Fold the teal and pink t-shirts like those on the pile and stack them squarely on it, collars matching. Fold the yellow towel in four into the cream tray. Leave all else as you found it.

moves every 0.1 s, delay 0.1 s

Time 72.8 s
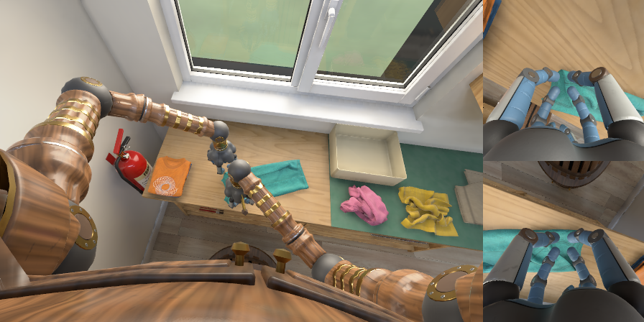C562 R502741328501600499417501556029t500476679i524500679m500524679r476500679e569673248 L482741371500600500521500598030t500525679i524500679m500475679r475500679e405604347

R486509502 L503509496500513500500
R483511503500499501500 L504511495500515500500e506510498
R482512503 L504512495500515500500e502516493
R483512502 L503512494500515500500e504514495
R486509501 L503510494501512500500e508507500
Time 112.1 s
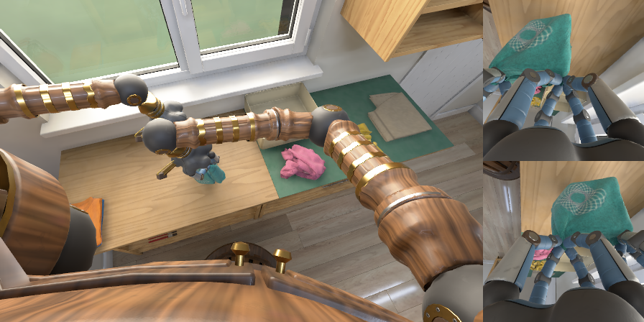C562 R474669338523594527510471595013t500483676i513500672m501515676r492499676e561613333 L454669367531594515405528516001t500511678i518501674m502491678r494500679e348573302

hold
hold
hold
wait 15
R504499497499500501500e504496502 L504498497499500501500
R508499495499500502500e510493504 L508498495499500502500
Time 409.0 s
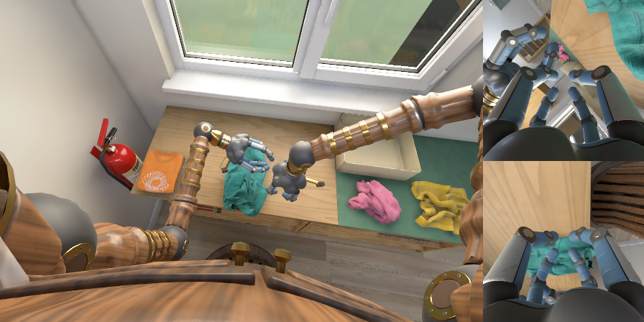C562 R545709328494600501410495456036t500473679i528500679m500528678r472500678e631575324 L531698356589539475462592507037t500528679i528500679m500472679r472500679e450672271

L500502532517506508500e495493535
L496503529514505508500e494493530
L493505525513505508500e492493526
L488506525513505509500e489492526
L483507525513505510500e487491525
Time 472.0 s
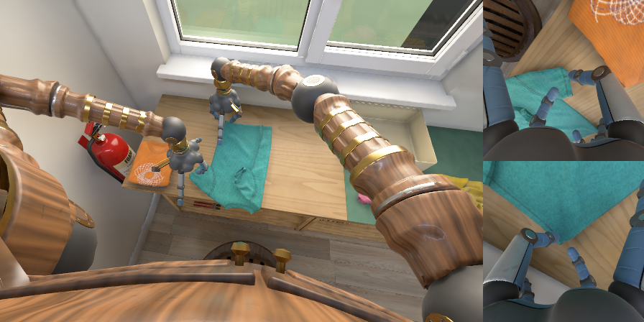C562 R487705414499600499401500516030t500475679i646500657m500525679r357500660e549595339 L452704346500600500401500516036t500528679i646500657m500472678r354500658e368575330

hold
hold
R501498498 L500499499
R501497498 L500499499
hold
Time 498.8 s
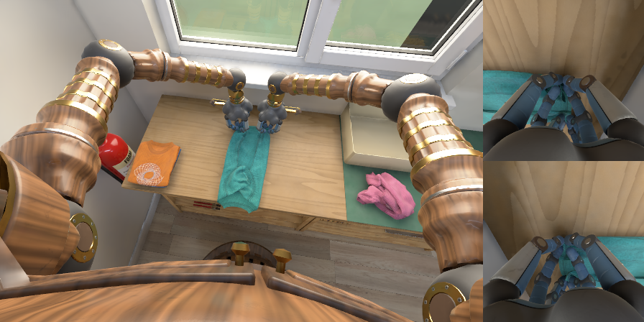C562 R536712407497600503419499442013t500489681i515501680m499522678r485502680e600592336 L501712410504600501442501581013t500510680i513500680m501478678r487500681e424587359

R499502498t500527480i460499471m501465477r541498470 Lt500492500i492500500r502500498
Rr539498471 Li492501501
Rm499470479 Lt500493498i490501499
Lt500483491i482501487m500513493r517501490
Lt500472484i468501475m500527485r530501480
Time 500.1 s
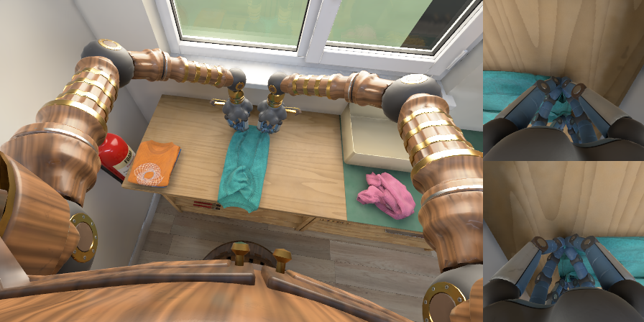C562 R536712407497600504419500442004t500492679i512502679m501515676r488502679e601592336 L501711410504600501442501581003t500505681i508495681m501483675r490498678e424587359

R501490508505500501500 L499491509505500496500
R502491511505500501500 L499491514505500497500
R501493514505500501500 L499493516505499498500
R501494513505500500500e493498503 L499494514504499499500
R500493508504501500500 L499493511503499499500
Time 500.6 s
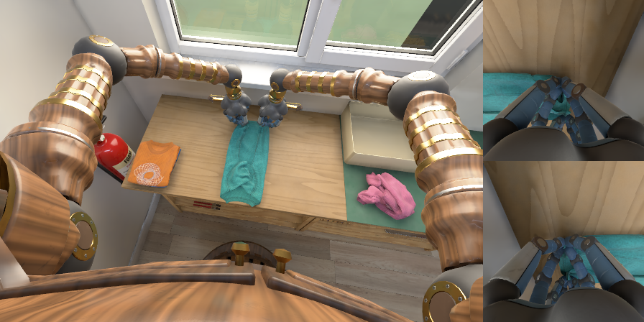C562 R537708414495599513419504442004t500492679i512502679m501515676r488502679e602589335 L501708418509599510441497581003t500505681i508495681m501483675r490498678e421584358

R500488503502502501500 L499488505502498499500
R501483498501503501500 L499483499501498499500
R500480496501503501500 L500480497500497499500e495490500
R499479495500503502500 L500479497500496498500e496489501
R500480495500504502500 L499480496499496498500
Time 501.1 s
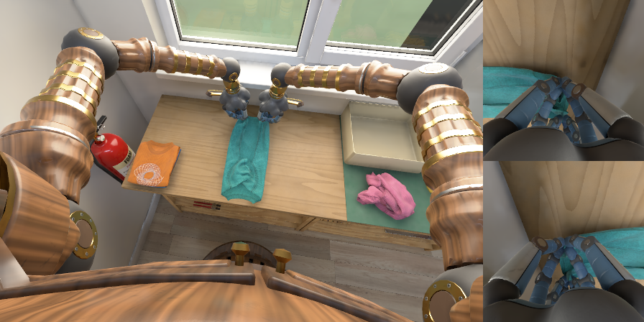C562 R536700414495599516416504446004t500492679i512502679m501515676r489502679e605585335 L500700419510599512438497578003t500505681i508495681m501483675r490498678e418580358

R500482494500505502500 L499482495499495498500
R499484491499506502500e504492500 L499483493499494498500
R499483490499507502500 L498483491499494499500
R499483488499506502500 L498483489499494499500
R498484487499506502500 L498483488499494498500
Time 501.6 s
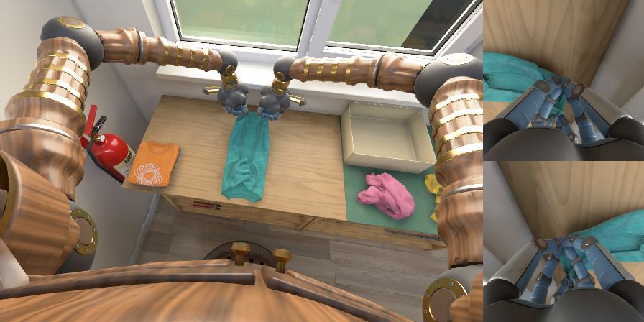C562 R536690410492598516410500456004t500492679i512502679m501515676r489502679e612578334 L499690415512598512429500570003t500505681i508495681m501483675r490497678e411573357

R498484487500506503500i463498471 L498484488498494498500e494492499
R498485487500506503500 L499485487498494498500
R499487486499506502500 L499486488499493498500
R499487486499506501500e504492499 L498487488499493499500
R498488486499507502500 L498488486499494499500
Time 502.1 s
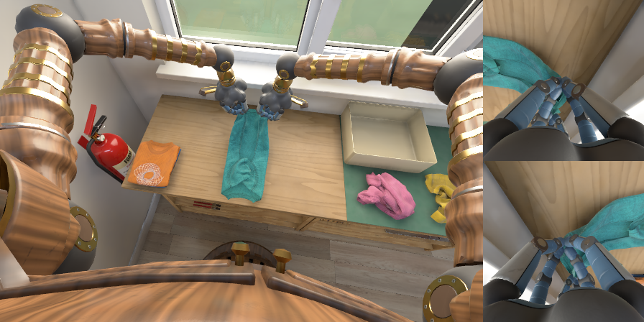C562 R535682404490598516406496466004t500492679i512502679m501515676r489502679e617574332 L498682410514598512421504562003t500505681i508495681m501483675r490497678e406568356

R498488485499507502500 L498488485498493499500
R498489484499507501500 L497489485498493499500
R498489484499507501500 L498489485499493499500m499529480
R497489484499507502500 L497489484499493499500e493494497
R497490483499507502500 L497490483499493499500e493494497
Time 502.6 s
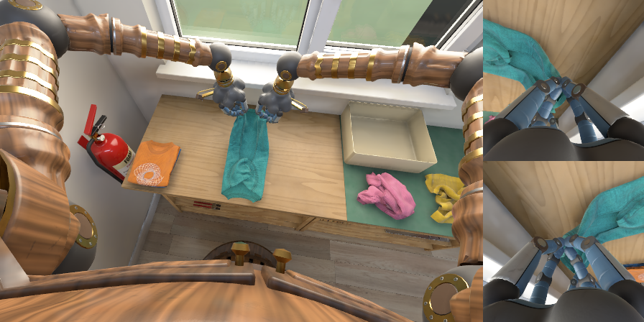C562 R533676395490598517402493481004t500492678i512502679m501515676r489502679e622569330 L497676401515598512413507549003t500505681i508495681m501483675r490497678e400563353

R498492483499506502500 L498491484498494499500e493496497
R499493484499505501500 L499493485498495499500e494499498
R499494488499504501500 L499494488499496499500e496497498
R499496491499503501500 L499496490499497499500
R499498494
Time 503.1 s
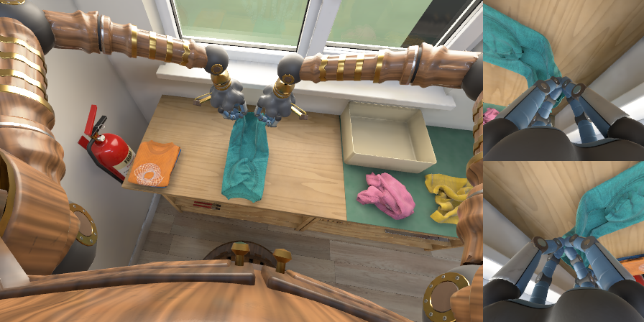C562 R532673388489598516401490490004t500492678i512502679m501515676r489502679e625568328 L496673395516598511409510541003t500505681i508495681m501483675r490497678e396560352

L500499498500499500500
hold
hold
hold
R501499499500501500500
hold
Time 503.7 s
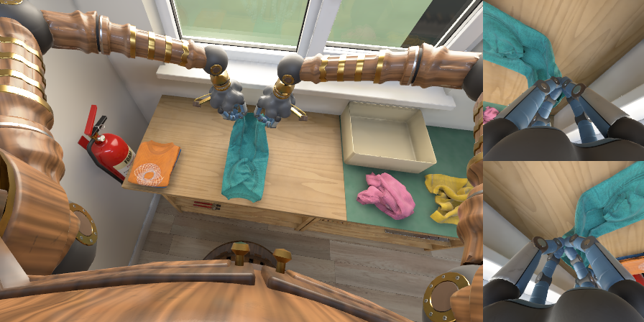C562 R532673388489598516401490490004t500492678i512502679m501515676r489502679e625568328 L496673394516598511409510540003t500505681i508495681m501483675r490497678e396560352

hold
R499498494500501501500 L500497493500499500500
R499496488499503501500 L499496488499497500500
R498495483499505501500e502498499 L498495483498495499500
R497494480499506501500e502497499 L498494479498494499500
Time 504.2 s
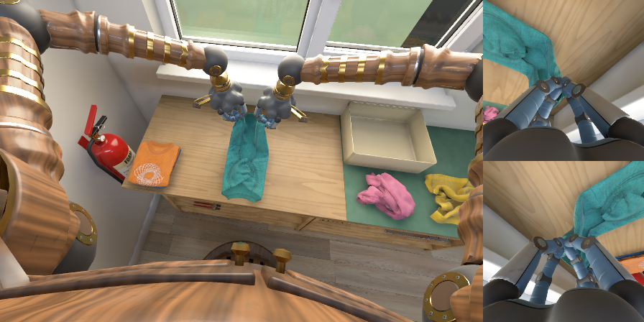C562 R532672385488598516401489495004t500492678i512502679m501515676r489502679e627567327 L495672391516598511408511537003t500505681i508495681m501483675r490497678e394559350

R497495477498507502500e504501497 L497495476498493499500
R497496475498508502500e506501496 L497496474497492499500
R497497474498509502500 L497497473497491499500
R497498474497508502500 L498498474497492499500e495501497
R496499474497508502500 L497499474497492499500
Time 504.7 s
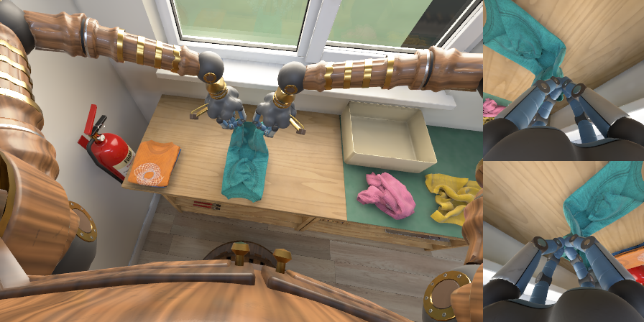C562 R530669373488598515401486508004t500492678i512502679m501515676r489502679e630566325 L494669379517598509404514524003t500505681i508495681m501483675r490497678e390558348

R497501474497508502500 L497500474497492500500
R497503474497509501500 L497502473497492500500
R497504474497509500500 L498504473497491500500
R496506473498508501500e500508499 L497506474497491500500e497507498
R496507474498508501500 L496507474497492500500
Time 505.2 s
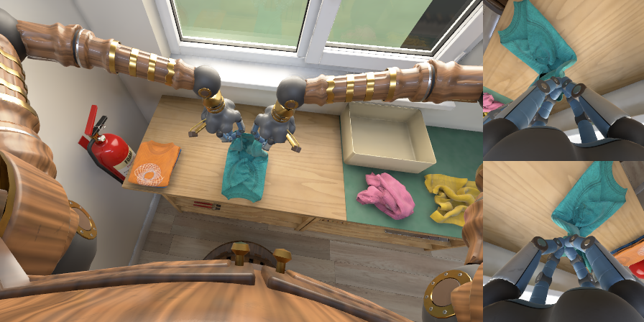C562 R528672358487598512405485527004t500492678i512502679m501515676r489502679e633572323 L492671364516598506401516505003t500505681i508495681m501483676r490497678e385561346

R497508474497509500500 L497508474497492501500
R497509475497509500500 L498509475498491501500
R497510476498508501500 L497510476498491500500
R497511477498509501500 L497510477498491500500
R497513477499509500500e498516498 L497512477499491500500e498516498
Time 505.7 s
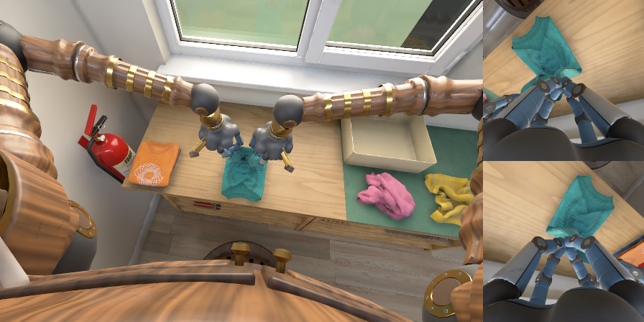C562 R526677345488599510411485543004t500492678i512502679m501515676r489502679e633579322 L490676351515599505402515488003t500505681i508495681m501483676r490497678e383569344

R497515477499509500500e498516498 L497515477499491500500e499518498
R497516478499510500500e498520497 L497516477499490500500
R497517479499510500500e499522496 L498517479500490500500
R498519480500509501500e498521495 L498518481500491500500
R498520482500509500500e498524494 L498519482499491500500
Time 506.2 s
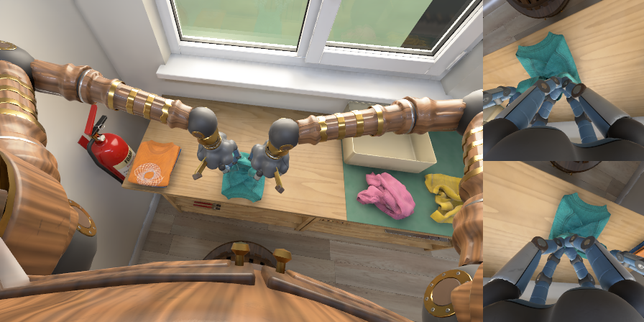C562 R524684334489599510419485557004t500492678i512502679m501515676r489502679e632588321 L488684340514599506405515471003t500505681i508495681m501483676r490497678e381578342

R498519484500510500500e497525493 L498520483500490501500
R498520485500510500500e497524493 L498520485501490501500
R499521487501510500500e495523493 L499521486501491500500
R499522488501510499500 L499522487501491500500
R499522489501509499500 L499521489501491500500
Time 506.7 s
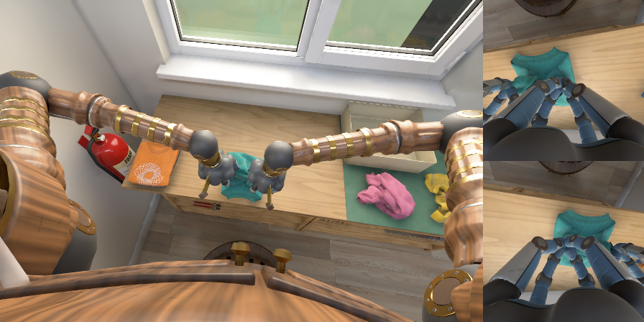C562 R523697326491599513433485573004t500492678i512502679m501515676r490502679e629604316 L487697331513599509413515453002t500505681i508495681m501483675r490497678e381596336

R499520491501508500500 L499520491501492500500
R500516493501506500500 L499516494501493501500
R500511495501504500500 L500511495501495501500
R501506497 L501506497
R500502499500501500500
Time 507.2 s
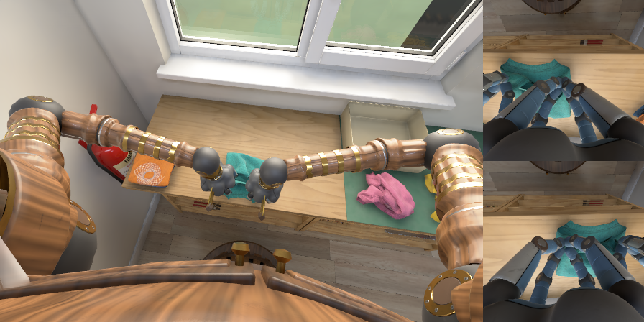C562 R522706323493599515442484580004t500492678i512502679m501515676r490502679e628612313 L487706328511599512420516443002t500505681i508495681m501483675r490497678e381605332

hold
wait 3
R501500499
hold
hold
hold
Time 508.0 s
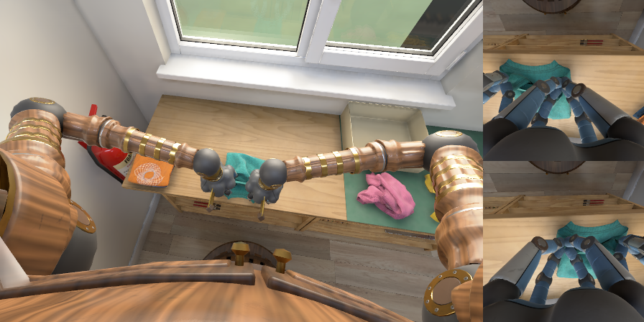C562 R523707323494599515442484580004t500492678i512502679m501515676r490502679e628612313 L487706328511599512419516443002t500505681i508495681m501483675r490497678e381605332

R500501500t500521485i467498475m499474482r532498475 L500500499t500474483i465504473m499526483r531503476
Rt500504493i486498488m499489492r513498488 L500501499t500492492i486504487m499511493r512503489
R500502499t500492497i509498498m499507501r489498499 L500502499t500516497i512504497m499494501r489503498
Rt500483501i518499500m499515504r481499501 L500502499t500524498i522504501m499487503r481502501
R501501499t500481502i520500502m499518505r479500502 Lt500520500i521504501m499484505r479501503
R501500499501500500500t500486503i513500502m500513504r487500502 Lt500511500i513502501m499491503r487500503
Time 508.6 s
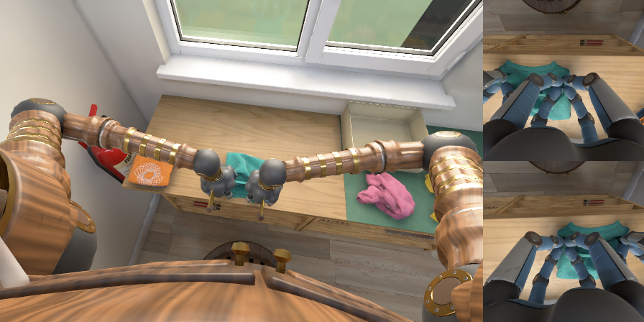C562 R522708323494599515442484580018t500483676i518500677m500520676r482500677e627613313 L486707328511599512419515443020t500519679i517498678m501479676r482500676e381606332

Rt500494501i504500501r496500501 Lr496500501
hold
Rt500501500
Rt500501500m500501500
Rm500501500
Rm500499500
R500500496497500500500 L500500496498500501500
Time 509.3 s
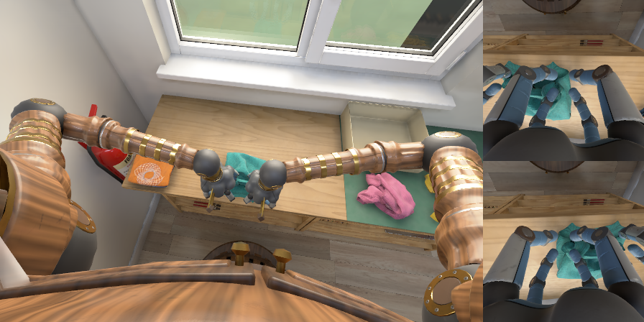C562 R523708323494599516442484580042t500471679i530500679m500532679r470500679e628613312 L487707328511599512419515443040t500529679i530500679m500470679r470500679e381606332

R499500493494500500500 L500500493495500502500
R498500490493500500500 L499500490493500502500
R498499488493500500500m500499500e497497504 L499499487493500502500
R499497489494498500500 L499497488494501501500
R500495491496497501500 L499494491496503500500
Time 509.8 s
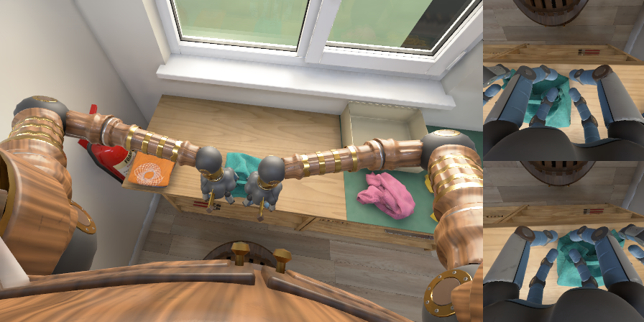C562 R522708318494600505442492581040t500471679i530500679m500531679r470500679e627612313 L486707323508600502419507442040t500529679i530500679m500470679r470500679e382605333

R500489494498496502500 L498489496498505499500e499486506
R501484498500494502500 L498484499499506499500
R503482500501493502500 L499482501500507498500
R503484500501492501500 L499483501500508498500
R503487500501488501500 L498486501501512498500
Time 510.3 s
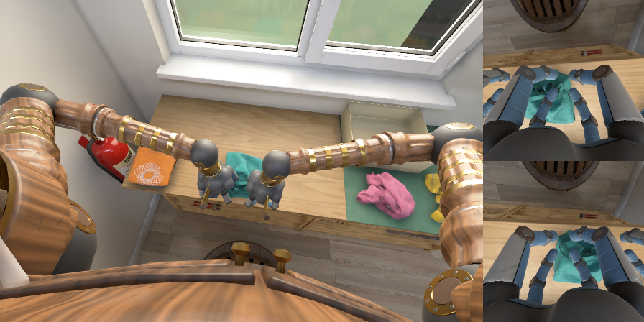C562 R522700317490599502432492573040t500471679i530500679m500530679r470500679e630605315 L485699322510599498412508452040t500529679i530500679m500470679r470500679e380596336

R504489502502484501500 L498489503502516499500
R504490503502482501500 L498491504502517499500
R505491503502482501500e504475508 L498491505502518498500
R506491504503482501500e503473508 L498491505502518498500
R506492505503482501500 L497492506502518498500
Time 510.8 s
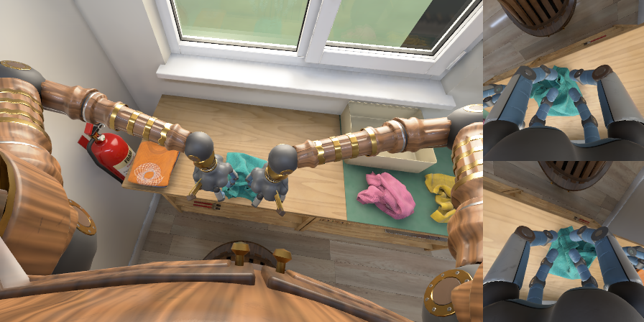C562 R524694319488599503412488546040t500471679i530500679m500530679r470500679e632593319 L484694325513599498402512484040t500529679i530500679m500470679r470500679e380583340

R505493504502482501500 L497493506502518498500
R505494504502483501500 L498494505502518499500e505475509
R504495503503483500500 L499495504502517499500e507477509
R503496502503482500500 L499496502502517499500e507481507
R501498500502482500500 L499498501503518499500e510482508
